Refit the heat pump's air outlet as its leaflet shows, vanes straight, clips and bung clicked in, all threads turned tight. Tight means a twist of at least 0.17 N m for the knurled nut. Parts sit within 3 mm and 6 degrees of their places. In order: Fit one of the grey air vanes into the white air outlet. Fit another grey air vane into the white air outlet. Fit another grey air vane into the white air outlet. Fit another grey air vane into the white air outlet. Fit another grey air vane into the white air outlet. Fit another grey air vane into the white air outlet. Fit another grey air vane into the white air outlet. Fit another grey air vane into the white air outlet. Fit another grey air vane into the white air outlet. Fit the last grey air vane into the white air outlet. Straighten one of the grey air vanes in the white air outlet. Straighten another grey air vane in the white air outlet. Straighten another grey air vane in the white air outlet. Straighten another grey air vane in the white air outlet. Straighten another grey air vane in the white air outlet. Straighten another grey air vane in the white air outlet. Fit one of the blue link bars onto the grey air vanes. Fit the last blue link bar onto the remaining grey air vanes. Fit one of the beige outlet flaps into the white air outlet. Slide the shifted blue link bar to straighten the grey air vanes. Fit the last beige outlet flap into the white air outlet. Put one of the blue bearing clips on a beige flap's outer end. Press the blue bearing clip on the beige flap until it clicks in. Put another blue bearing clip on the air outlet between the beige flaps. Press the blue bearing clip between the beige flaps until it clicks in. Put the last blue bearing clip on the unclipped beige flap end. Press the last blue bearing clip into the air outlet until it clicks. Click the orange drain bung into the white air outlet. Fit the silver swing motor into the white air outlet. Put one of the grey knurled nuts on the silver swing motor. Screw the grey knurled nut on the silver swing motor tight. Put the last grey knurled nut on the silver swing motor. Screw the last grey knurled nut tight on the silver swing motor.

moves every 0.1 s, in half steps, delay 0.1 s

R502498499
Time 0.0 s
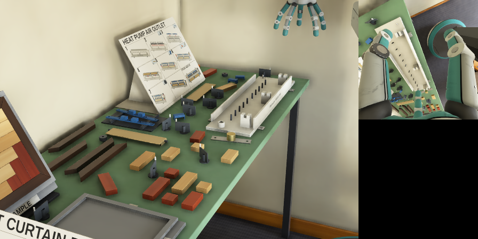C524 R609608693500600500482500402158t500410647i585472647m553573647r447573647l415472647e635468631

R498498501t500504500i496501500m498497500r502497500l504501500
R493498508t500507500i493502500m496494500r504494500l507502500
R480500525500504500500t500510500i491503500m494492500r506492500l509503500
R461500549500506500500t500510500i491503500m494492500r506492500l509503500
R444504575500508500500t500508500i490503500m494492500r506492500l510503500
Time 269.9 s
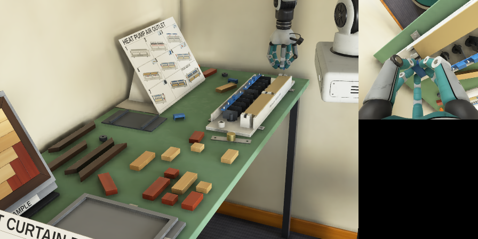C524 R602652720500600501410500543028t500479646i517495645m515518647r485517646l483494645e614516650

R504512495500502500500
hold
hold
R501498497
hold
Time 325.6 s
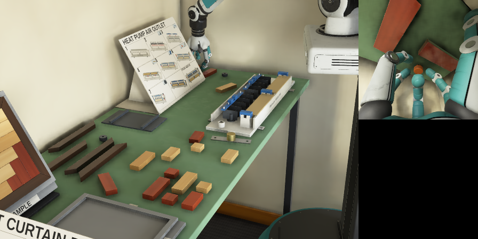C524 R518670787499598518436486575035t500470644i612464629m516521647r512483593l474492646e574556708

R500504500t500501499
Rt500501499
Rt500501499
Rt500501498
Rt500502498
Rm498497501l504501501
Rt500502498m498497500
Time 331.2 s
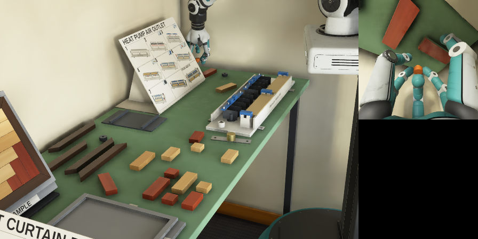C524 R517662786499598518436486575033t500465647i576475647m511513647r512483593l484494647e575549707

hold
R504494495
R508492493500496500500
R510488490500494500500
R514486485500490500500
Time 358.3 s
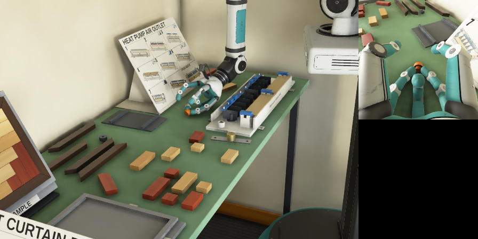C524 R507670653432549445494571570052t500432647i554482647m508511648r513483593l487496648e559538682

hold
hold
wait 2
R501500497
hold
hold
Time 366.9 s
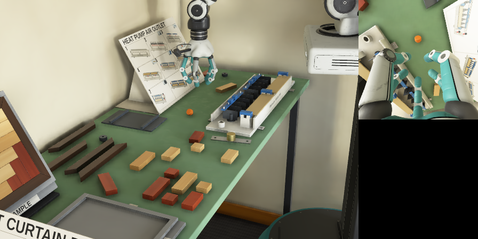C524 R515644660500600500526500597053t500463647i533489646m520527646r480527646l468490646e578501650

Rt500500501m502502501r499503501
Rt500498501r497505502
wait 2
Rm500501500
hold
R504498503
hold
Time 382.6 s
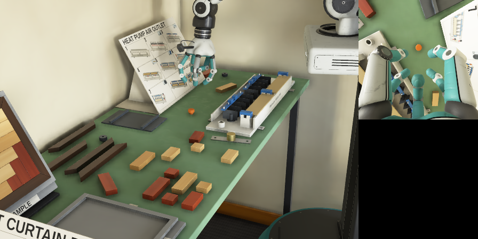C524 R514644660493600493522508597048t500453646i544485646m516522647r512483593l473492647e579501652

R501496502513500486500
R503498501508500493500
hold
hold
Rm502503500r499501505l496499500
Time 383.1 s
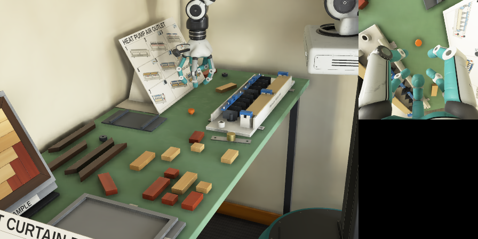C524 R514644660500600500523500597048t500453646i544485646m516522647r512483593l473492647e577502650

Rt500503500i497501500m504506500r480528544l493497500
Rt500507500i494502500r467545553
Rt500510500i491503500
Rt500502500i497501500m498498499r483524516l503501499
Rt500510497i484505495m489485493r503496498l517506493
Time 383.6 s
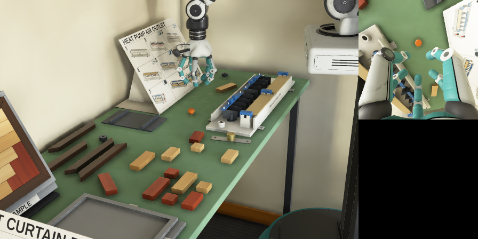C524 R514644660500600500523500597052t500461646i537488646m520528646r482524646l467489646e577502650

Rt500502500i499501500m501501500r497504501l499500500
Ri500500501m505506502r495507502l493498502
R496504497500498500500
R488516491500494500500
R477538479500490500500r499502500
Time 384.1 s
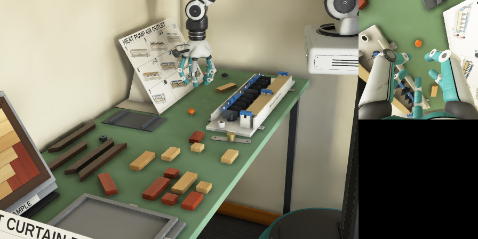C524 R513646659500600500521500598056t500463646i535489646m521529647r479529647l466489647e576503650

R469560474500488500500
R475570480498490501500
R489566488498494501500
R498546497
R503524501
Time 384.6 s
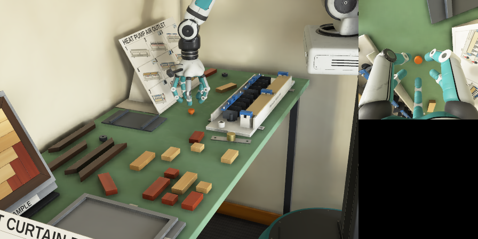C524 R507662655501600500514500599057t500463646i535489646m522530647r479530647l465489647e563514649

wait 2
R501498502
hold
Rt500501500i499500500m498498500r501498500l502501500
R501502502t500505500i496502500m496495500r503496500l506502500
R501506502t500508500i492503500m494493500r505493500l509503500
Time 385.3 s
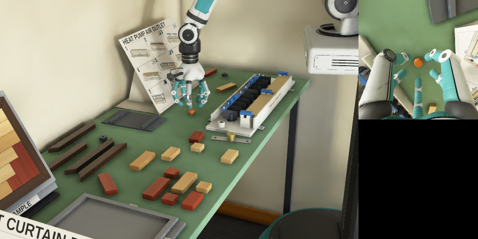C524 R507663655500600500514500599057t500463646i535489646m521529647r479529647l466489647e563515649

R501512502t500510500i490503500m494491500r506491500l511503500
R501516502t500511500i489503500m493491499r507491500l511503499
R501520502t500511500i489504500m493490499r507490500l511504499
R503520501t500511500i488504500m493490500r507490500l511504500
R503516501t500507500i493502500m497495500r504495499l503501500
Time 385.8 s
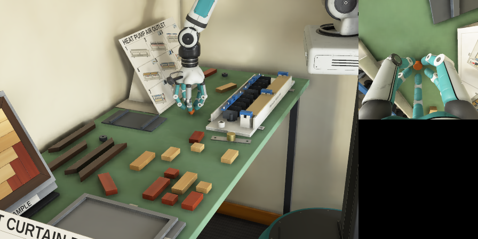C524 R507668655500600500514500599025t500480647i521493647m512516647r488517647l481494647e560519649

R503512501t500505498i493502496m496494496r505493496l508502496
Rt500509495i487504492m491488491r509488491l515505491
Rt500514491i481506487m487482486r513482486l522507486
Rt500514491
Ri481506488
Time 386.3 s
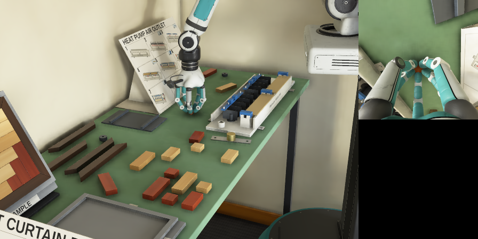C524 R507670655500600500514500599015t500484645i515495645m509513646r491513646l485495646e559519649

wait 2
R504494500
R506482494
R518456476
R536434454
R556434425
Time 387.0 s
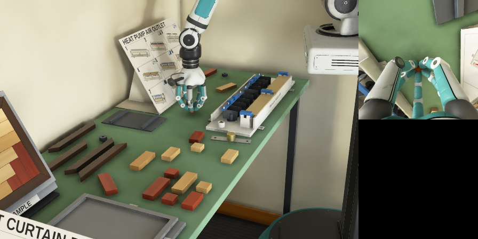C524 R510663651500600500514500599015t500484645i515495645m509513646r491513646l485495646e565512646

R572450400
R578472390
R575492396
R560512418
R542526444
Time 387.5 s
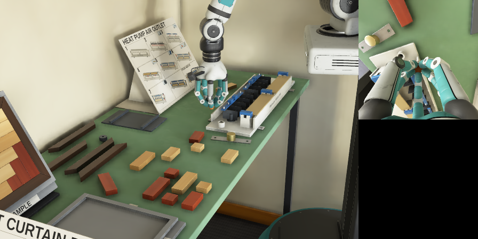C524 R528655625500600500514500599015t500484645i515495645m509513646r491513646l485495646e576503632

R524528473
R511522491500500500500
R502512499
hold
hold
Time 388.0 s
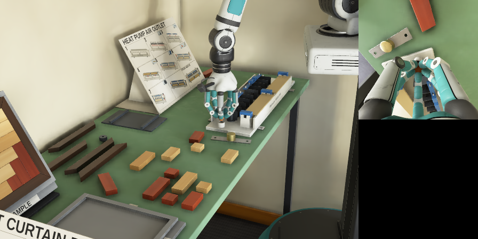C524 R532661619500600500514500599015t500484645i515495645m509513646r491513646l485495646e573505629

Ri482506489m486483487r511483488
hold
R503500501
R503504501
R501504502
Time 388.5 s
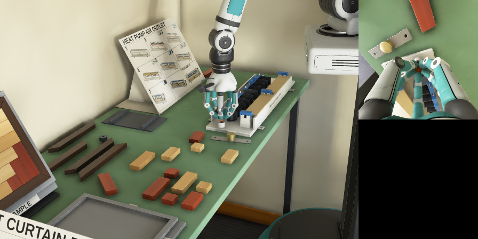C524 R532661619500600500514500599015t500484645i515495645m509513646r491512646l485495646e573506628

R501504502
R503506501
R503508501
R501508502
R501512502
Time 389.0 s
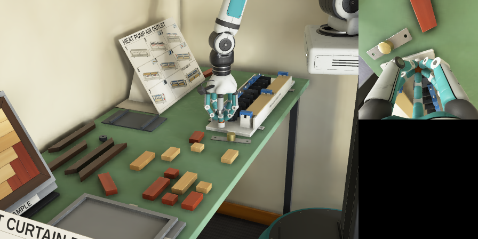C524 R532663619500600500514500599015t500484645i515495645m509513646r491512646l485495646e572507628

R500514500
R500516500
R501518502
R501520502i481506488m488482487r513483487
hold
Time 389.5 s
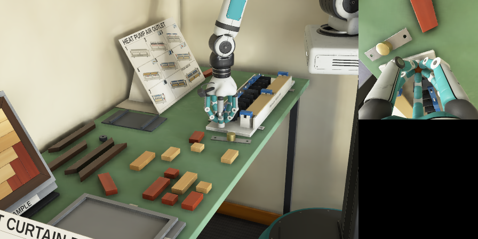C524 R532665619500600500514500599015t500485645i515495645m509513646r491512646l485495646e570508628

hold
R501510502t500507496i490503494m493491494r507491494l511504494
R501506502t500501500i499500500m499500500r500499500l501500500
R501502502t500499500i501500500m500501500r499500500l499500500
R501500502r500501500
R501500502t500499499i501500499m501500499r500500499l500500499
Rm501500500r500500499l500500499
Rt500495500i505498500m503504500r498504500l496498500
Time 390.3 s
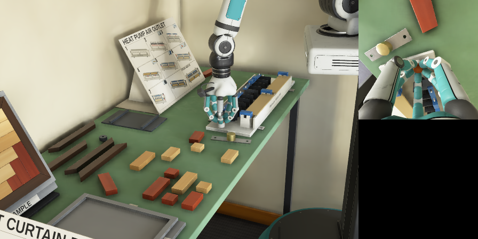C524 R532665619500600500514500599020t500482645i517495645m510515646r489514646l483495646e571508628

R501496502t500490501i509497501m507509500r494509500l490496500
R503488501t500487501i512496501m508511500r492512500l485495500
R503480498t500487501i513496501m508511500r492511500l487496500
R508466486500504500500t500488501i512496501m507510501r493510501l489497501
R514458467500508500500i509497501m506507501l493498501
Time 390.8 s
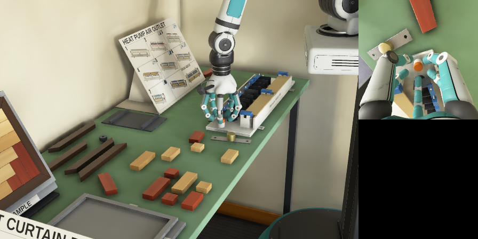C524 R532661618500600500515500599052t500465646i531490646m519528646r480528646l467489646e574505628

R523468439500512500500
R530486419499516498500
R529510422499516498500
R522524442498512501500
R512528468498508501500
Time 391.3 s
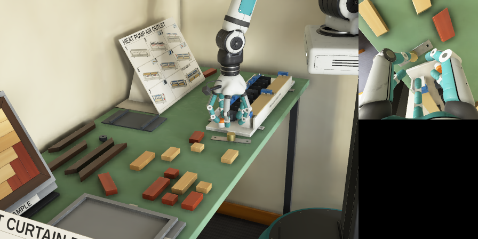C524 R538659600500600500527499596061t500461647i536489647m523531647r477531647l464488647e578504618

R506520490
R503510501
hold
hold
hold
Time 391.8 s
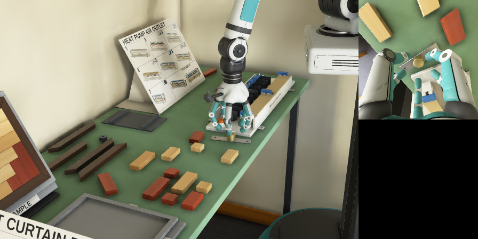C524 R539662598500600500529500596061t500461647i536488647m523531647r477531647l464488647e576506616

R500502500t500504500i496501500m498497500r502497500l504501500
R498506501t500508500i493502500m496494500r504494500l507502500
R499514503t500510500i490503500m494492500r506492500l510503500
R499518503t500511500i489503500m493491500r507491500l511503500
R501520502t500511500i489503500m493490500r507491500l511504500
R503520501t500511500i489504500m493490500r507490500l511504500
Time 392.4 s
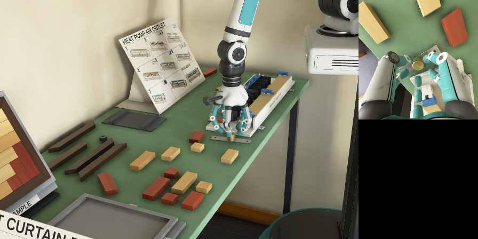C524 R538665598500600500529500596042t500472647i527491647m518524647r483524647l472491647e574509616

R503516501t500511500i488504500m493490500r507490500l511504500
R501510502t500506499i494502499m496495499r504495499l506502499
R501506502i496501497m497496497r503496497l505501497
Rt500508495i489504493m492490493r508489492l512504493
Rt500513492i483506489m489485489r512484488l518506489
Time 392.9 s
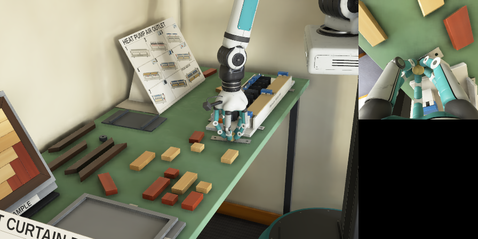C524 R538669598500600500529500596024t500481648i518494647m512516648r488517648l481494647e572511614

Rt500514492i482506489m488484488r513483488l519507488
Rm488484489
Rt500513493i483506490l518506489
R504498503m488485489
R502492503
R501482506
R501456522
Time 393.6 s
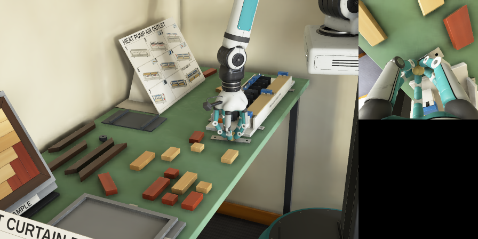C524 R538668599500600500529500596022t500482647i517494646m512516647r488516647l482494647e572511614

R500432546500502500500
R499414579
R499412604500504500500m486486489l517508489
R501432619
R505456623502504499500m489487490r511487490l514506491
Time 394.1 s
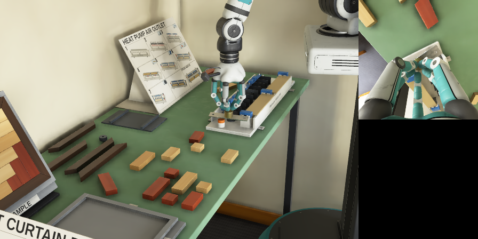C524 R537649617500600499531501595005t500489643i509497642m506509642r494509642l491497642e584498628

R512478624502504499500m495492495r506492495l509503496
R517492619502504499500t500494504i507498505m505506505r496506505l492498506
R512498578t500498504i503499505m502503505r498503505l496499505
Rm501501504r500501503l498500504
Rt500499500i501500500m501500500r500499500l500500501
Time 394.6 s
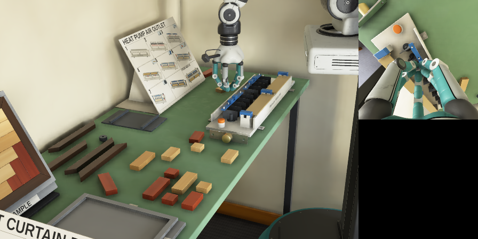C524 R540645644500600499533501594012t500487647i513496647m508512647r492512647l487496647e590494642

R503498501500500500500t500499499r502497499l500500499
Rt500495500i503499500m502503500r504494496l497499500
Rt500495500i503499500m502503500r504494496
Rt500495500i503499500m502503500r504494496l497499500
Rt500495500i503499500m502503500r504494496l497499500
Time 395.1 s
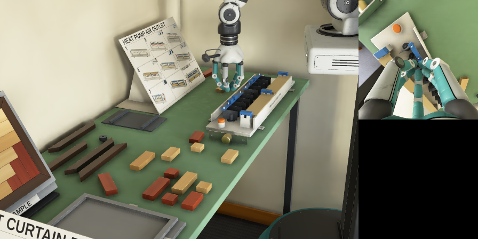C524 R540645644500600499533501594012t500482646i515495646m510514646r496505643l485495647e590494642

Rt500495500i503499500m502503500r504494496l497499500
Rt500495499i503499500m502503500r504494495l497499500
Rt500495499i503499500m502503500r504495495l497499500
Rt500495499i503499500m502503500r504495495l497499500
Rt500493500i503499500m502503500r504495495l497499500
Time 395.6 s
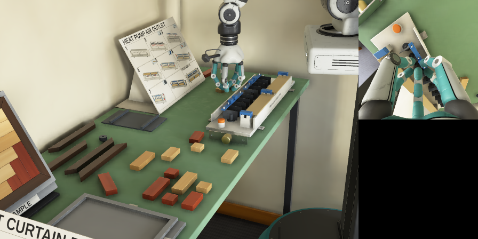C524 R540645644500600499533501594017t500475645i519494646m513517646r501498637l481494646e590494642

Rt500492501i503499500m502504501r504495495l497499500
Rt500491501i503499500m503504501r504495495l497499500
Rt500491501i503499500r503495495l497499500
Rt500491501i503499500m502502500r503495494l496499500
R502498495500498500500t500491500i503499499r503495494l496499500
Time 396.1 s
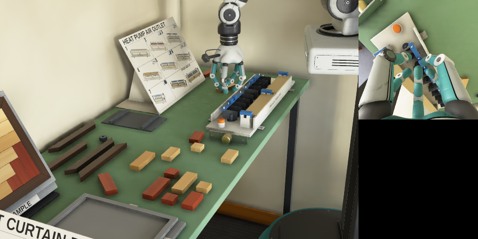C524 R540645644500600499533501594035t500462646i523493646m516522647r507491630l477493646e590494642

R500498484502496499500t500492500i503499499r503496494
R494500453503486498500t500495500i503499500r503496494l498499500
R490500416507476496500i505498501r503497495
R487498383510468494500i505498501r502498495
R483498365510462494500i505498500
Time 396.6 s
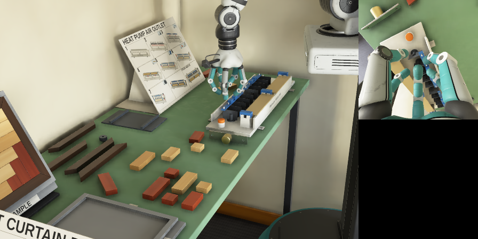C524 R537645626503600505517494598047t500453647i529491646m517523647r511485621l473491646e588495633

R482502358509460492500i505498500r501499497
R483506360508462491500i505498501r501499497
R487524383507468492500i506498501
R490546414505476493500i506498501r500499497
R496548452502486495500i505499500
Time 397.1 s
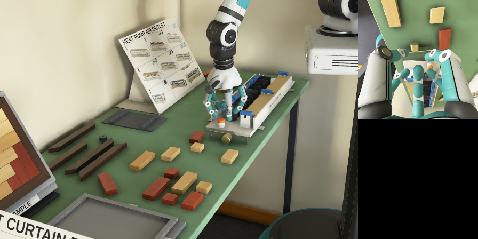C524 R533649595507599515487486598048t500453647i536488646m517523646r512483617l473491646e582502616

R499534482499494498500i505499500r500499497
R501518497i505499500
Ri505498500r500500497
hold
Rr500500497
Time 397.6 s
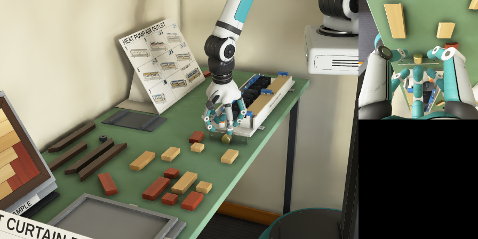C524 R533656591508598516482486597049t500453647i543486647m517523646r512482612l473491646e577509610

Rr501500497
Rr501500497
Rr500500497
Rr500500497
Rr500500497
Rr500500497
Rr500500497
Rr500500497
Rr500500497
Rr500500497
Rr500500497
Rr500500497
Rr500500497
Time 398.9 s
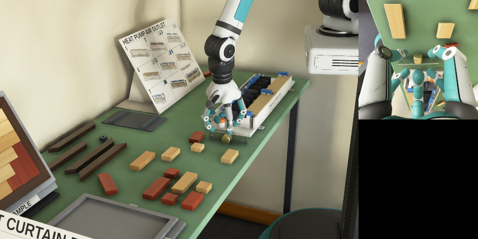C524 R533656591508598516482486597049t500453647i544485646m517523646r513482600l473491646e577509610

Rr500500497
Rr500500497
Rr500500497
Rt500506501i497501501
Rr500500497
Rt500507501i497501501
Rt500508500i496501501
Rt500509499i496502500
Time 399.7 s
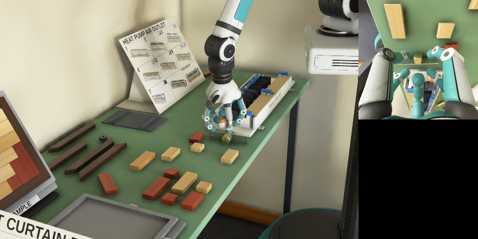C524 R533656591508598516482486597043t500461648i541486648m517523646r513483594l473491646e577509610

Rt500508499i495502500
Ri495502499
Ri495502499
Ri495502499
Ri495501500
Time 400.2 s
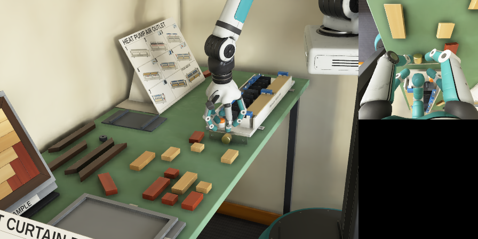C524 R533656591508598516482486597038t500469647i534489647m517523646r513483594l473491646e577509610

Ri495501500
hold
hold
R504508503
R504520503500498500500
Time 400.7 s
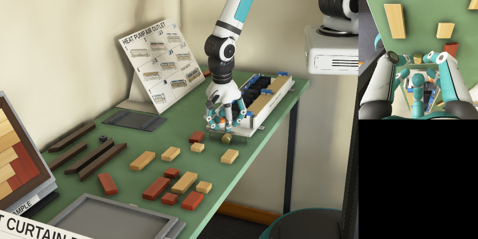C524 R533656591508598516482486597038t500469647i529490647m517523646r513483594l473491646e577509610

R503534501500496500500
R503540501500496500500
R504536503498496501500
R504528503498496501500
R504514503
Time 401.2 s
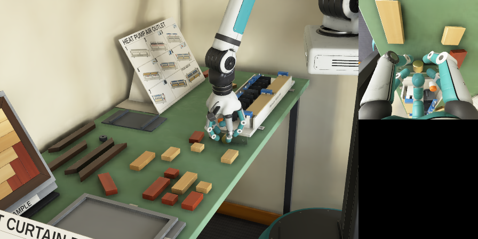C524 R533666591507599516479486597038t500469647i529490647m517523646r513483594l473491646e572515607

hold
hold
hold
R501498502
hold
R501498502
hold
R501498502
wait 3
R503502501
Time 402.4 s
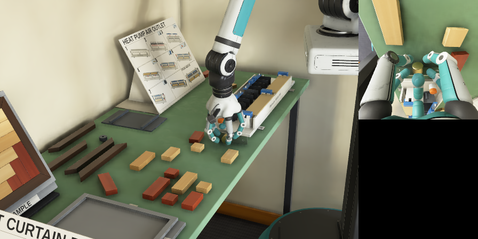C524 R533667591507599516479486597038t500469647i529490647m517523646r513483594l473491646e571516607

R504506503
R502510503
R502510503
R502508503
R502506503
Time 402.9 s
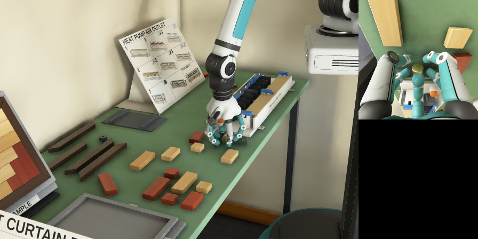C524 R533669591507599516479486597038t500469647i529490647m517523646r513483594l473491646e570517606

R503504501
R503500501
hold
hold
Rm496495500l506502500
hold
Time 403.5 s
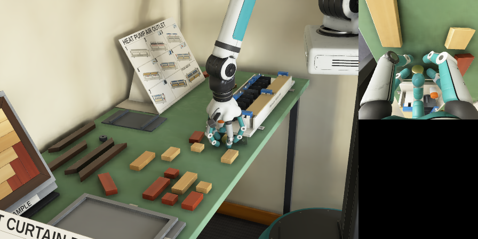C524 R533670592507599515479486597038t500469647i529490647m517523647r513483594l473491646e570518606

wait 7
Rm499498500l502501500
hold
Rl503501500
Rm498498500l504501500
Rl505502499
Rm497497499l506502498
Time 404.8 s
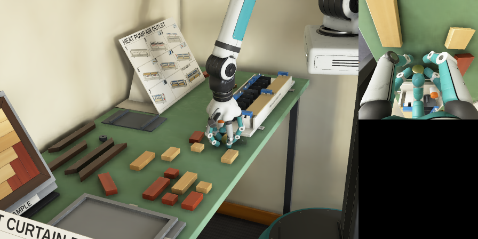C524 R533670592507599516479486597033t500469647i529490647m513517647r513483594l480493647e570518606

Rm496497498l506503497
Rm495496497l506503496
Rm495496496l505503496
hold
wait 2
Rm497497501l504502501
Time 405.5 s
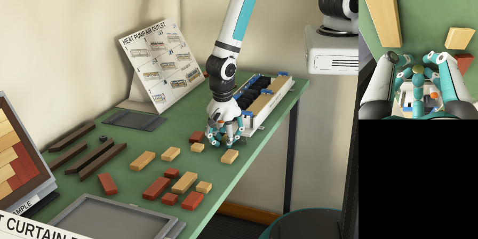C524 R533670592507599515479486597033t500469647i529490647m512517646r513483594l480493646e570518606

Rm496496500l505503500
Rm496496500l505503500
Rm494494498l508504498
Rm493493496l509505496
Rm492492495l509505495
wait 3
R503492501
R503480501
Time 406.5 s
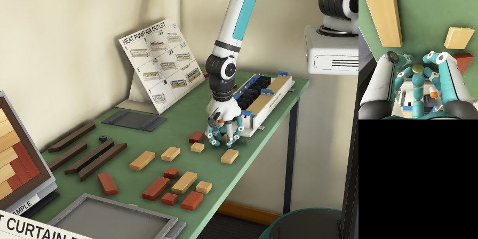C524 R533670592507599516479486597032t500469647i529490647m512516648r513483594l481493648e570517606

R501462502497498499500
R502452503495496498500
R501462506486492496500
R499480507477486492500
R499494510470480492500
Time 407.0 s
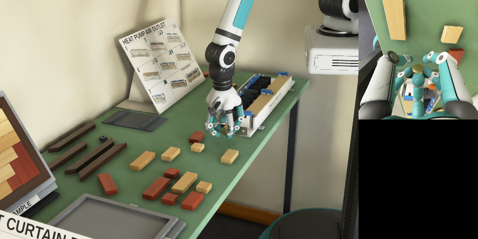C524 R533661592509599509474494596032t500469647i529490647m512516648r513483594l481493648e573511612

R499498510466478492500
R501498511464478493500
R501498511462476494500
R499498510461476497500
R499500510460476498500
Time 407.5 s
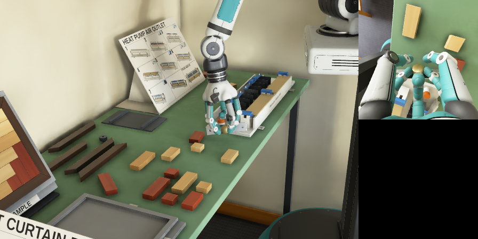C524 R533661593516596479455526586032t500469647i529490647m512516648r513483594l481493648e569511623

R499500510458476499500
R499498510457478501500
R499498510458478503500
R499500510459478505500
R499500510458480507500
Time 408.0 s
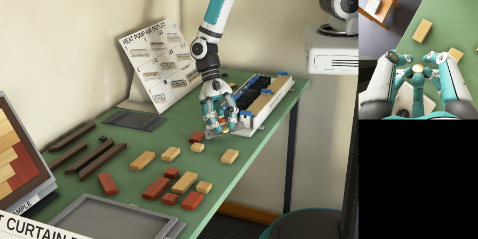C524 R532661595523584452441552562032t500469647i529490647m512516648r513483594l481493648e562516631

R500500509458482507500
R500500509460484506500
R500502509463486507500
R501506506473490506500
R502510503484496504500
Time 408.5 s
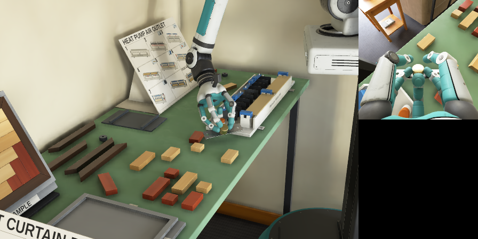C524 R531661596528562427429565528032t500469647i529490647m512516648r513483594l481493648e553529642

R503512501
R503510501
R503506501
R501502502
hold
